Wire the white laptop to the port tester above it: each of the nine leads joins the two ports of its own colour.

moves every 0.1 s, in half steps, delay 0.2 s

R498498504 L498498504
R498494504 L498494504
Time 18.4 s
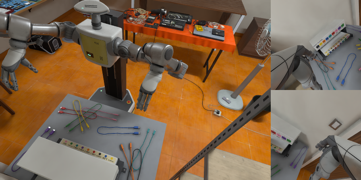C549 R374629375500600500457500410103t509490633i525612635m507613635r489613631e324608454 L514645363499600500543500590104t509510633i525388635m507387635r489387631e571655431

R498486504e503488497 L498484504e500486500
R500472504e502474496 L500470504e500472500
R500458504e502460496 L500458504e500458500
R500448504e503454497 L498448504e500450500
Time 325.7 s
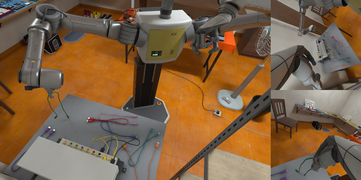C549 R392655373478597491460500591000t519547622i520557623m507548568r488547560e398583432 L571587378510586451599492507017t516473622i517426623m507453580r489456571e673563425

R430518523497506501500t504530482
R464520530497518501500t504530482
R519522535499532502500t504530482
R560522536499540502500t504528484i506475482
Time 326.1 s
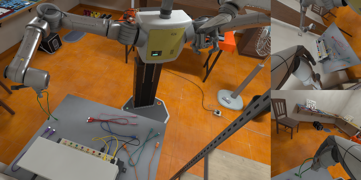C549 R377658377479597491461500592000t519547622i520557623m507548568r488547560e397584437 L571587378510586451599492507017t516473622i517426623m507453580r489456571e673563425

R576524537500542500500t503523488i505479486m500501499
R576528535500538500500t503526486i505477484
R574534536501534498500t504529483i506474481
R572536535501532498500t504530482i506473480
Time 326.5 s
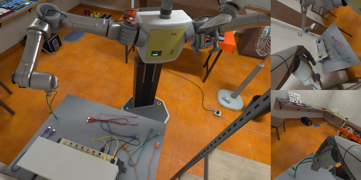C549 R388664384476597496487500599000t519547622i520557623m507549567r488547560e397584437 L571587378510586451599492507017t516473622i517426623m507453580r489456571e673563425

R572538535501530498500t504530482
R571540532501528498500t504530482
R569544532501528498500t504530482
R567548531499530497500t504530482
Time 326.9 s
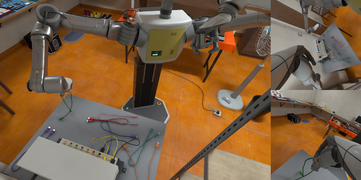C549 R402672391475597502509500600000t519547622i520557623m507549567r488547560e398584434 L571587378510586451599492507017t516473622i517426623m507453580r489456571e672563425

R561554530499530497500t504530482
R556560528499530497500t504530482
R552566526499530497500t504530482
R549568522499528497500t504530482
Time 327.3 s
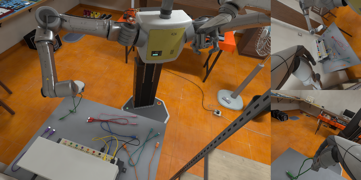C549 R415683396476597507529500596000t519547622i520557623m507549567r488547560e398585430 L571587378510586451599492507017t516473622i517426623m507453580r489456571e672563425

R547568522499528497500t504530482e504526462
R542572519498524499500t504530482
R536578518498520499500t504530482
R527580512499512497500t504530482
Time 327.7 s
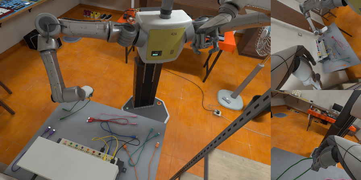C549 R424697401478597512548500588000t519547622i520557623m507549567r488547560e399588422 L571587378510586451599492507017t516473622i517426623m507453580r489456571e672563425

R521580512499506497500t504530482
R521580512t504530482
R526578514t504530482e521550446
R532566517498500499500t504530482
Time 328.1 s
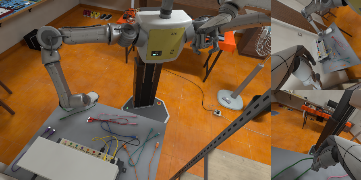C549 R429714403479597514554499584000t519547622i520557623m507549567r488547560e401596412 L571587378510586451599492507017t516473622i517426623m507453580r489456571e673563425

R533548515t504530482
R525528513t504530482
R514512508t503525486i505477484
Rt502520490i504481488m500500499r500501499
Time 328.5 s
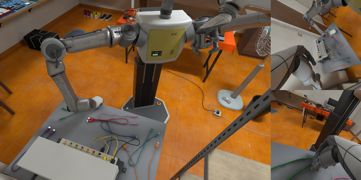C549 R435727406480597514554500584000t519547622i520557623m507549567r488547560e405605403 L571587378510586451599492507017t516473622i517426623m507453580r489456571e672563425

Rt502515493i503486492
Rt502514494i503487493
Rt502515494m500500501r500499500
Rt502515493
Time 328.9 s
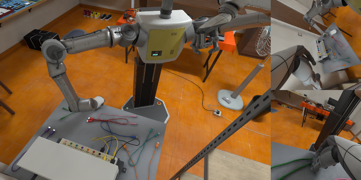C549 R436728406480597513554500584000t519547622i520557623m507549566r488548559e405606402 L571587378510586450599492507017t516473622i517426623m507453580r489456571e672563425

R500498500t502515493
Rt502515493r500500501
Rt502515493
Rt502515493
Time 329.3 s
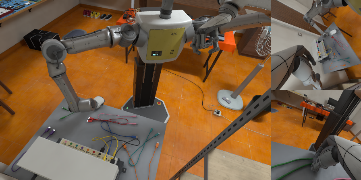C549 R436728406480597513554500584000t519547622i519557623m507549567r488547559e405606402 L571587378510586451599492507017t516473622i517426623m507453580r489456571e672563425

Rt502515493
Rt502514493
Rt501507496i502493495m500499503r501499502
Rt499494499i500505499m500496506r501497507
Rt497486500i498513500m500499508r500499507
Rt497485500i497514501m500500510r500498507
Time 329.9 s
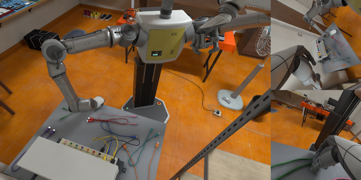C549 R436728406480597513554500584000t519545622i520557623m507548569r489546562e405606402 L571587378510586451599492507017t516473622i517426623m507453580r489456571e672563425

Ri498510501r500499505
Rt499496500i499503500m500500503
Rm499500501
Ri500499500
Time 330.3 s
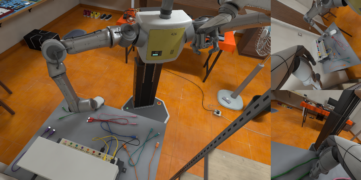C549 R436728406480597513554500584012t516531622i518572624m507547580r489543570e405606402 L571587378510586451599492507017t516473622i517426623m507453580r489456571e672563425

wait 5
R502496501
R503480499
R506462487501496503500e496488509
R518460451504484511500
R533468414507472519500
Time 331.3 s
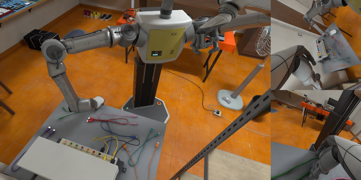C549 R436727406480597513554500584012t516530622i518571624m506547580r489544571e405605403 L571587378510586451599492507017t516473622i517426623m507453580r489456571e672563425

R543474388507464523500
R544476386504464524500
R536480413502472519500
R523486445502480514500
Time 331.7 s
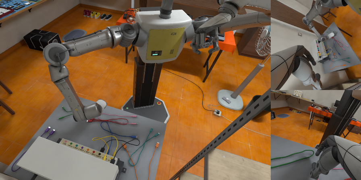C549 R441720390468594512539501592012t516530622i518571624m506547580r489544571e412607392 L571587378510586450599492507017t516473622i517426623m507453580r489456571e672563425

R511492476
R505496494498496504500
hold
hold
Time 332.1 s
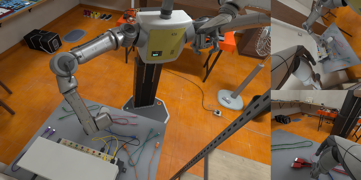C549 R445717377457590508525503597012t516530622i518571624m506547580r489544571e422608381 L571587378510586451599492507017t516473622i517426623m507453580r489456571e672563425

R478504501500494500500
R454510499500488500500
R430514499500482500500
R418518496500478500500e491500509
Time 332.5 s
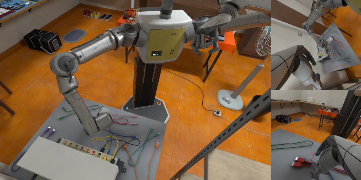C549 R444717376457590507523503597012t516530622i518571624m506547580r489544571e422608381 L571587378510586451599492507017t516473622i517426623m507453580r489456571e672563425

R420524496500478500500
R434528496499480502500
R459530499499488502500
R485532500500494500500
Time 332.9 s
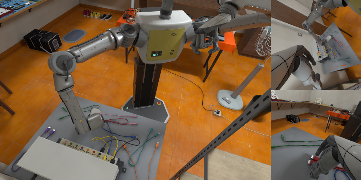C549 R428722375457590501509503600012t516530622i518571624m506547580r489544571e419609383 L571587378510586450599492507017t516473622i517426623m507453580r489456571e672564425

R507522494500494500500
R516510490499492502500
R515502482497488501500
R512500479498482499500
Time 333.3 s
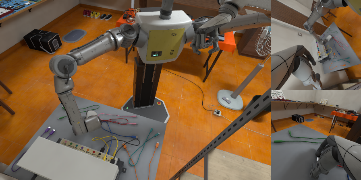C549 R423728374457590499502502600012t516530622i518571623m506547580r489544571e420613382 L571587378510586451599492507017t516473622i517426623m507453580r489456571e672564425

R510500474500478500500t500502500i500498500
R508500473500478500500t500506499i500494499m500500497r500500498
R507500475500480500500t500510498i501491497r500500497
R507500479497484501500t500507498i501493498m501500496r500500497
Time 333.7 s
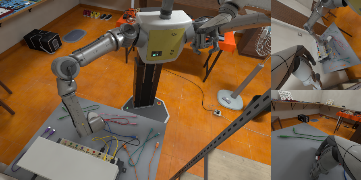C549 R426728370457590494491503600012t516531622i518571623m506547580r489544571e423613380 L571587378510586450599492507017t516473622i517426623m507453580r489456571e672564425

R507498490497490501500t499495501i499505502m500500503r500500502
Rm500500502
Rt499493502i499508503m500500502
R501498503500500500500t499496501i499506502m500501502
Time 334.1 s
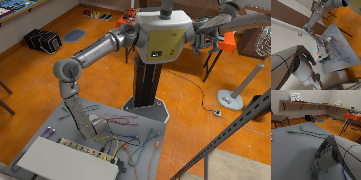C549 R427729365458590488479503598002t518537621i519565621m507546577r489543569e426613377 L571587378510586451599492507017t516473622i517426623m507453580r489456571e672564425

Ri499506502
R501500503500494500500t500498501
R502500505500488500500
R504500506500482500500i499504502
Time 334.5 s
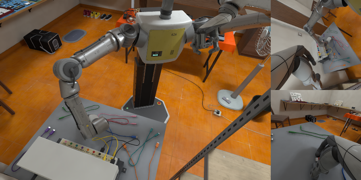C549 R427728365458590488479503598011t516531622i518570623m507547580r489544571e426613377 L571587378510586450599492507017t516473622i517426623m507453580r489456571e672564425

R506500507500482500500
R506500507500482500500t500499500
R505502509500482500500
R507500510500482500500
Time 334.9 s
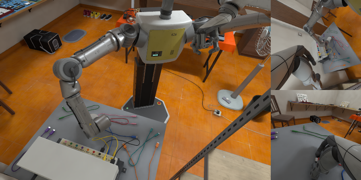C549 R428728365459590484468503595013t516530623i518571623m507547580r489544571e426612377 L571587378510586451599492507017t516473622i517426623m507453580r489456571e672564425

R508500510500484500500
R516500514500490500500i498503502e499510502
R524500515t500501500e500514500
R526504516
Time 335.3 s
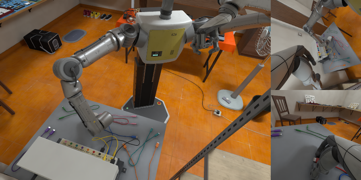C549 R429728366462590479457503590013t516529622i518571623m507547580r489544571e427611376 L571587378510586451599492507017t516473622i517426623m507453580r489456571e672564425

R525506513
hold
R508504506
R503504503
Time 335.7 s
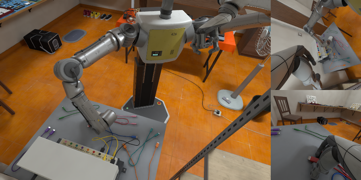C549 R433728368462590478455503589012t516530622i518571624m507547580r489544571e427613376 L571587378510586450599492507017t516473622i517426623m507453580r489456571e672563425

R503504503498500499500
hold
hold
hold
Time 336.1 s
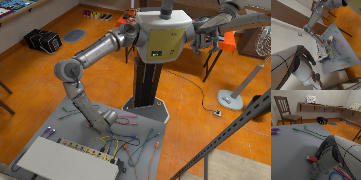C549 R434728369462590478455503589012t516530622i518570623m507547580r489544571e428613376 L571587378510586451599492507017t516473622i517426623m507453580r489456571e672563425

R502504501t500502500i499500501
Rt501505500i500496501
R504504500t501505500
Rt501505500i501495500
R503504499t501505500i501495500
R500502500t501505500
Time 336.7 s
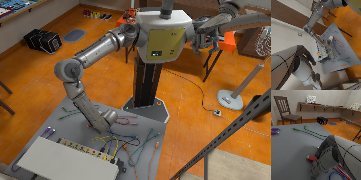C549 R434728369462590478455503589006t517535622i518567623m507547580r489544571e428613376 L571587378510586450599492507017t516473622i517426623m507453580r489456571e672563425

R499496502t500504499i500497499m500500499
R499488502t501512496i501489495m500500497r500500497
R500468500t502518492i503483491m500500496
R503448497500498500500t501512495i502489494r500500497
